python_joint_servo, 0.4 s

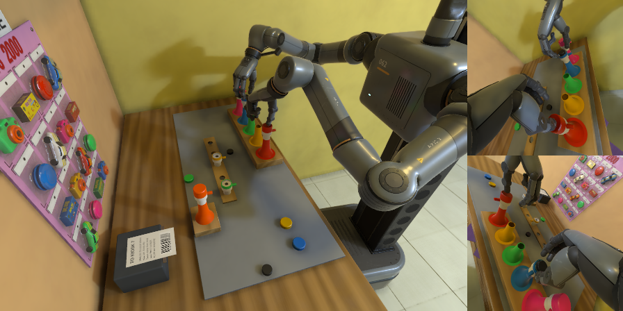R joints 12 67 3 124 81 -77 -3, 517 -287 166, 1 1 -100, 76 64 2, 33, tips 17 22 124, 26 72 124, 6 72 125, -13 40 67. L joints 58 33 -48 118 54 -81 31, 508 -76 176, 1 -1 -100, -64 77 -1, 41, tips 17 -18 124, 26 -75 124, 6 -76 125, -13 -40 66. Torso joints 622. Base. Camera 702 615 626, -10 -75 -65, -99 16 -3
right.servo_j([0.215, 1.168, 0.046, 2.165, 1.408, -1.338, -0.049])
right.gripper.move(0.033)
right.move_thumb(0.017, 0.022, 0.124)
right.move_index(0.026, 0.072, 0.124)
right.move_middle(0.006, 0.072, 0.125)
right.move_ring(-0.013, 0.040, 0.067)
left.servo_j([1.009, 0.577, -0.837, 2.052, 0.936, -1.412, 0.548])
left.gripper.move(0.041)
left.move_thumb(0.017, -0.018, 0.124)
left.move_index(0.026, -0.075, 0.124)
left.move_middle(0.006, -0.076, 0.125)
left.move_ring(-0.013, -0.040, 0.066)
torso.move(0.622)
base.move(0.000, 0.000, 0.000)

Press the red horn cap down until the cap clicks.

right.servo_j([0.230, 1.174, 0.051, 2.164, 1.420, -1.350, -0.043])
right.move_index(0.026, 0.072, 0.125)
right.move_ring(-0.013, 0.040, 0.066)
left.servo_j([1.003, 0.584, -0.829, 2.070, 0.931, -1.410, 0.554])
left.gripper.move(0.035)
left.move_thumb(0.019, -0.024, 0.123)
